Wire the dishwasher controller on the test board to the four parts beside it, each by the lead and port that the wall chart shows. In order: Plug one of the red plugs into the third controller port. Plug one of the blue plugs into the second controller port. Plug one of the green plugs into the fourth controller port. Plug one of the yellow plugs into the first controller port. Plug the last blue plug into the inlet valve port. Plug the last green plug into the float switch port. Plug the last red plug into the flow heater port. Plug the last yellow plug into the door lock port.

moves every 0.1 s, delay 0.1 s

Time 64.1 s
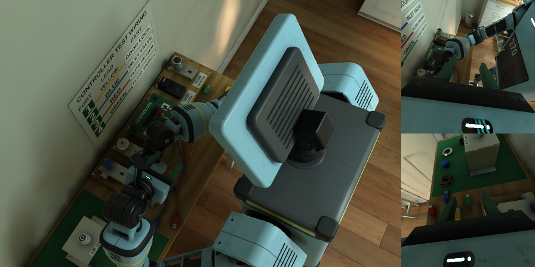C568 R448836334463559428411500546055e536818410 L480767341543553573586500449056e461806264

R500505498
R499512494500500500485
R499519490
R499523488500499500500
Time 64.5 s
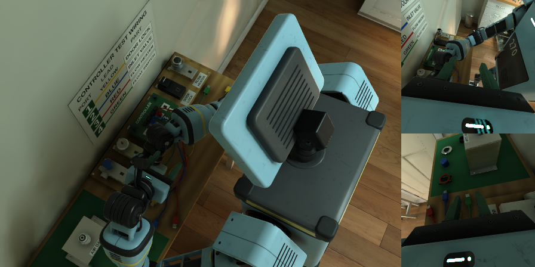C568 R448840332463559428411500546034e536819408 L480767341543553573586500449056e461806265

R499525491
R500524494
R500521498
R500515499
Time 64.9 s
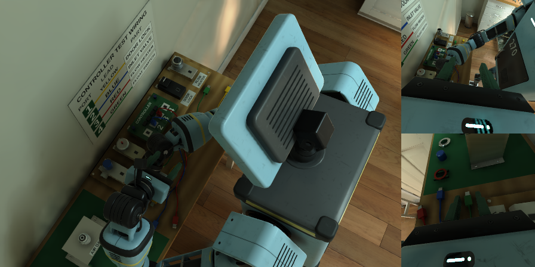C568 R447850329464559428411501545034e537821404 L480767341543553573586500449056e461806265

R500508500
R500503500
hold
R500500500500500500466
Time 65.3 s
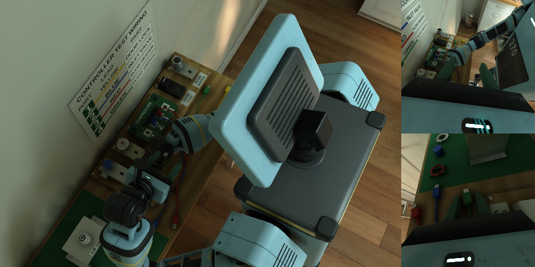C568 R447853329464559428411500545033e537822403 L480767341543553573586500449056e461806265

hold
hold
hold
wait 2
R501487502
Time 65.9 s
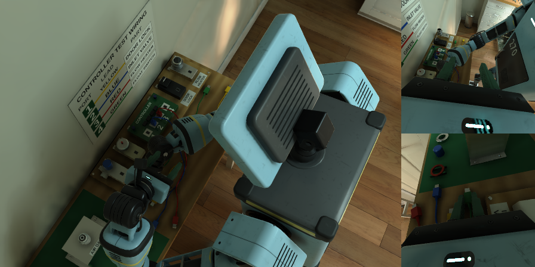C568 R447852329464559428411501545017e537822403 L480767341543553573586500449056e461806265

R503472506e500498510
R507460516499504496500
R512458525497508490500
R514459531494512484500
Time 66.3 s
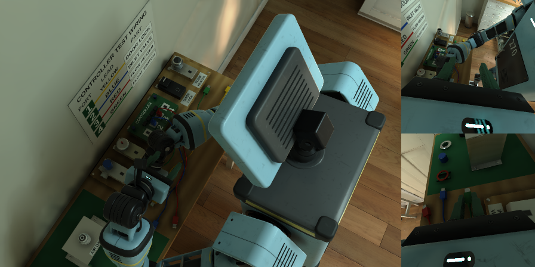C568 R450838335463560429414507551017e538820411 L480767341543553573586500449056e461806265

R516465534492516479500
R516469536491519476500
R516472535490521475500
R515476534490522474500
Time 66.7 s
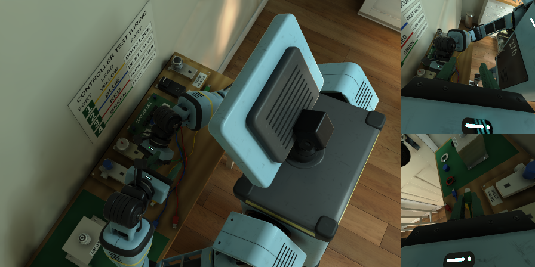C568 R456825349464563431434535566017e541818421 L480767341543553573586500449056e461806265

R515479533490523474500e508498514
R514481533491524474500e508499513
R514484533491524473500
R514487533490524474500
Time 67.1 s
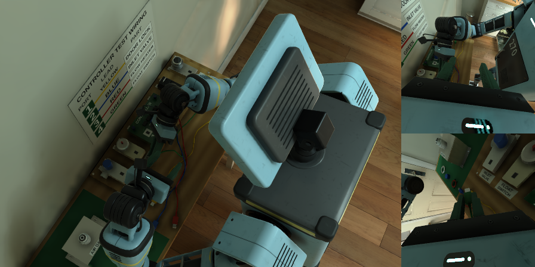C568 R463816363464567434478562575017e545818428 L480767341543553573586500449056e461806265

R514488534490525474500
R515492534491526474500
R515493534491526475500
R515495534491527475500
